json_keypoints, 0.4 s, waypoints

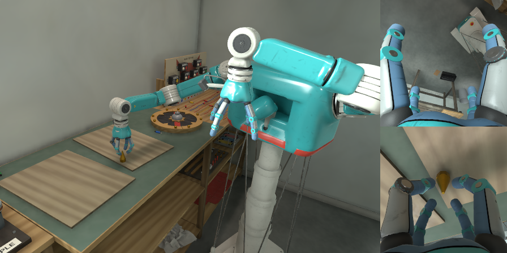R 531 -441 918, 0 0 -100, -59 81 0, 37, tips 0 -25 123, 25 0 123, 0 25 123, -26 0 123. L 484 124 1242, 0 0 -100, 0 -100 0, 126, tips 0 73 123, 73 0 123, 0 -73 123, -73 0 123. Base. Camera 986 507 1504, -62 -68 -40, -76 65 7
{"right": {"points": [531.2, -440.7, 1038.5, 547.8, -464.2, 918.5, 513.8, -418.1, 918.4], "thumb": [0.0, -25.4, 122.5], "index": [25.4, 0.0, 122.9], "middle": [0.0, 25.2, 123.0], "ring": [-25.5, 0.0, 122.9]}, "left": {"points": [484.6, 124.1, 1361.9, 484.5, 51.0, 1241.9, 484.5, 197.1, 1241.9], "thumb": [0.0, 72.7, 123.1], "index": [72.8, 0.0, 123.1], "middle": [0.0, -72.8, 123.1], "ring": [-72.8, 0.0, 123.1]}, "base": [0.0, 0.0, 0.000]}

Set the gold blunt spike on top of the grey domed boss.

{"right": {"points": [531.0, -442.4, 991.2, 547.8, -465.7, 871.3, 513.4, -419.8, 871.2], "thumb": [0.0, -25.5, 122.5], "index": [25.2, 0.0, 122.9], "middle": [0.0, 24.6, 122.8], "ring": [-25.1, 0.0, 122.9]}, "left": {"points": [484.6, 124.2, 1361.9, 484.6, 51.2, 1241.9, 484.6, 197.3, 1241.9]}, "base": [0.2, -0.1, 0.000]}
